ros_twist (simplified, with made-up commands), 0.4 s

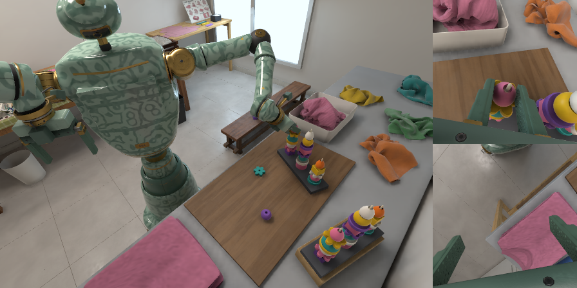R 398 -106 370, 0 0 -100, 0 100 0, 110. L 284 635 179, -7 74 -67, 99 10 1, 27. Base. Camera 867 227 733, -72 10 -68, 22 97 -9

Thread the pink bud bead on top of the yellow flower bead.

right_twist: {linear: {x: 0.000, y: 0.000, z: 0.000}, angular: {x: 0.00, y: 0.00, z: 0.00}}
right_gripper: {position: 0.110}
left_twist: {linear: {x: 0.001, y: -0.003, z: 0.003}, angular: {x: 0.00, y: 0.00, z: 0.00}}
left_gripper: {position: 0.040}
cmd_vel: {linear: {x: 0.000, y: 0.000}, angular: {z: 0.000}}
